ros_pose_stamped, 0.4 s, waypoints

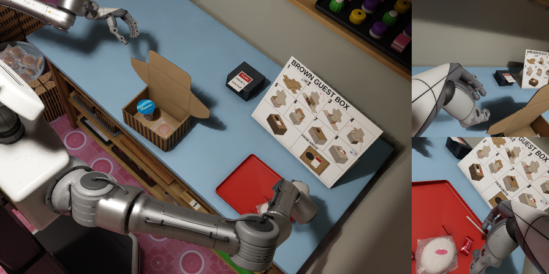R 621 -551 861, 0 0 -100, 93 37 0, 28, tips 15 20 122, 17 81 124, 6 47 80, -11 44 72. L 622 241 1064, 0 -71 -71, -100 0 1, 27, tips 15 -29 134, 25 -72 135, 6 -73 135, -11 -73 131. Base. Camera -54 -621 2213, 42 29 -86, 67 -74 8
right_pose: {position: {x: 0.6208, y: -0.5509, z: 0.8611}, orientation: {x: -0.559, y: -0.829, z: -0.001, w: 0.001}}
right_gripper: {position: 0.0284}
right_thumb: {thumb_x: 0.0146, thumb_y: 0.0196, thumb_z: 0.1225}
right_index: {index_x: 0.0167, index_y: 0.0813, index_z: 0.1239}
right_middle: {middle_x: 0.0064, middle_y: 0.0471, middle_z: 0.0802}
right_ring: {ring_x: -0.0109, ring_y: 0.0437, ring_z: 0.0717}
left_pose: {position: {x: 0.6216, y: 0.2411, z: 1.0637}, orientation: {x: 0.654, y: -0.652, z: 0.269, w: 0.273}}
left_gripper: {position: 0.0270}
left_thumb: {thumb_x: 0.0151, thumb_y: -0.0292, thumb_z: 0.1341}
left_index: {index_x: 0.0253, index_y: -0.0722, index_z: 0.1353}
left_middle: {middle_x: 0.0064, middle_y: -0.0727, middle_z: 0.1354}
left_ring: {ring_x: -0.0108, ring_y: -0.0731, ring_z: 0.1313}
base: {forward: 0.0000, left: 0.0000, turn_left: 0.000}

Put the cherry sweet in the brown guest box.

right_pose: {position: {x: 0.6168, y: -0.5452, z: 0.8067}, orientation: {x: -0.519, y: -0.855, z: -0.012, w: -0.006}}
right_gripper: {position: 0.0286}
right_thumb: {thumb_x: 0.0145, thumb_y: 0.0198, thumb_z: 0.1223}
right_index: {index_x: 0.0163, index_y: 0.0818, index_z: 0.1238}
right_middle: {middle_x: 0.0069, middle_y: 0.0470, middle_z: 0.0802}
right_ring: {ring_x: -0.0109, ring_y: 0.0432, ring_z: 0.0716}
left_pose: {position: {x: 0.6217, y: 0.2410, z: 1.0636}, orientation: {x: 0.654, y: -0.652, z: 0.269, w: 0.273}}
left_gripper: {position: 0.0273}
left_thumb: {thumb_x: 0.0148, thumb_y: -0.0290, thumb_z: 0.1341}
left_index: {index_x: 0.0249, index_y: -0.0728, index_z: 0.1352}
left_middle: {middle_x: 0.0064, middle_y: -0.0721, middle_z: 0.1354}
base: {forward: 0.0000, left: -0.0001, turn_left: 0.000}
